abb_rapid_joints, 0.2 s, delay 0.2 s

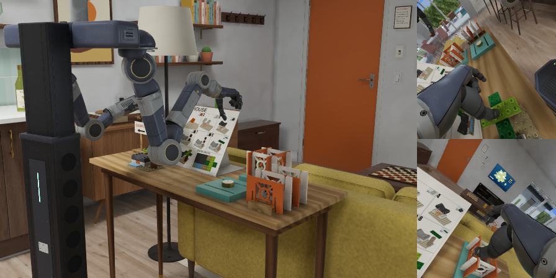R joints 41 19 -25 121 5 -75 5, 512 -326 282, 43 -11 -90, 87 -23 44, 70, tips 14 4 124, 24 90 125, 6 89 125, -10 41 66, -22 39 59. L joints -12 33 -3 75 44 -103 -74, 440 -14 116, -8 -5 -100, 20 98 -7, 51, tips 16 -2 124, 14 -91 125, 6 -44 74, -10 -40 66, -21 -39 59. Torso joints 630. Base. Camera -1028 -1157 523, 84 51 -20, 52 -85 0
T_ROB_R: MoveAbsJ [40.7,19.1,-25.1,121.4,5.4,-75.2,4.9], vmax, fine, tool0;
T_ROB_R: g_MoveTo 70.1;
T_ROB_R: Set_thumb [14.5,4.1,124.0];
T_ROB_R: Set_index [23.8,89.5,125.4];
T_ROB_R: Set_middle [6.2,88.9,125.0];
T_ROB_R: Set_ring [-10.1,40.6,66.3];
T_ROB_R: Set_little [-21.7,39.5,59.2];
T_ROB_L: MoveAbsJ [-12.4,32.6,-2.7,74.5,44.0,-103.4,-73.7], vmax, fine, tool0;
T_ROB_L: g_MoveTo 50.6;
T_ROB_L: Set_thumb [16.4,-1.6,124.0];
T_ROB_L: Set_index [14.5,-90.6,125.4];
T_ROB_L: Set_middle [6.3,-43.7,73.8];
T_ROB_L: Set_ring [-9.8,-39.9,65.8];
T_ROB_L: Set_little [-21.0,-39.1,59.2];
Set_torso [630.1];
Set_base [0.0,0.0,0.0];

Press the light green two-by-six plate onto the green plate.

T_ROB_R: MoveAbsJ [40.4,19.6,-25.2,120.9,5.3,-75.3,5.2], vmax, fine, tool0;
T_ROB_R: Set_thumb [14.6,4.2,124.1];
T_ROB_R: Set_index [24.2,89.5,125.2];
T_ROB_R: Set_middle [6.2,89.1,125.0];
T_ROB_R: Set_little [-21.6,39.6,59.0];
T_ROB_L: MoveAbsJ [-12.1,31.8,-2.4,72.5,44.3,-102.0,-75.7], vmax, fine, tool0;
T_ROB_L: g_MoveTo 47.8;
T_ROB_L: Set_thumb [13.4,-3.6,125.0];
T_ROB_L: Set_middle [6.3,-43.7,74.0];
T_ROB_L: Set_ring [-9.8,-39.8,65.7];
T_ROB_L: Set_little [-20.7,-39.1,59.4];
Set_torso [629.1];
